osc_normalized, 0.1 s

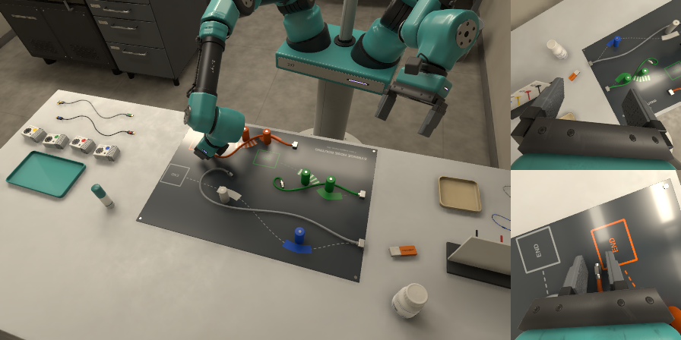R 756 -187 25, 1 -59 -81, -100 -3 1, 31. L 666 326 274, 70 -10 -71, -39 -88 -26, 94. Camera 1235 320 801, -49 -33 -80, -47 88 -8

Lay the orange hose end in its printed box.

[0.000, 0.000, 0.004, 0.000, 0.000, 0.000, 0.99, 0.000, 0.000, 0.000, 0.000, 0.000, 0.000, -1.00]
